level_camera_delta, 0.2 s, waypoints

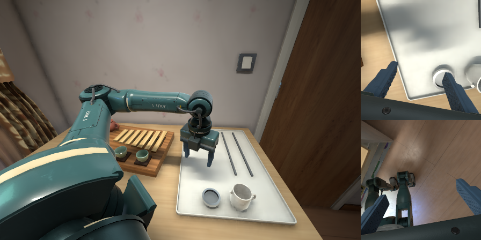R 456 155 -154, 0 100 0, 65 0 -76, 110. L 61 344 352, 4 100 7, 86 0 -50, 74. Base. Head 50 29. Camera 1269, 0 48 88, 100 0 0

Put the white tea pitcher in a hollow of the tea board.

R500500500 L545504469497511502500 B500500500 E500500
